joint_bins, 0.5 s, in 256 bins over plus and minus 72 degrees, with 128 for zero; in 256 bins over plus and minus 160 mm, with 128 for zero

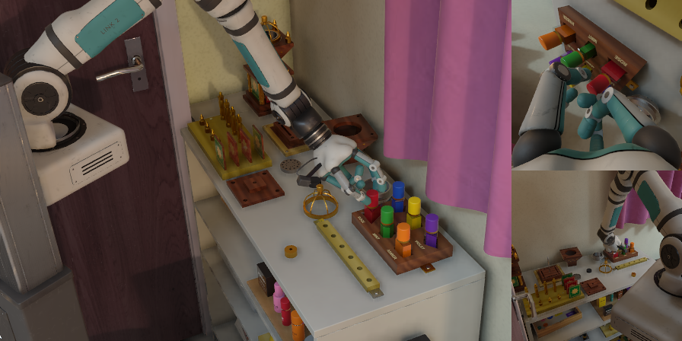R joints 28 52 104 75 -33 -142, 542 -411 88, 16 -69 -71, 87 43 -23, 31, tips 0 -27 147, -22 7 87, -9 -14 111, -15 22 146, -39 -13 146. Torso joints 766. Base. Camera -594 -1286 1115, 57 61 -55, 69 -72 -8

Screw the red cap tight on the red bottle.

142 123 141 42 138 167 53 128 128 128 128 128 128 128 128 128 128 128 128 128 128 128 128 128 128 128
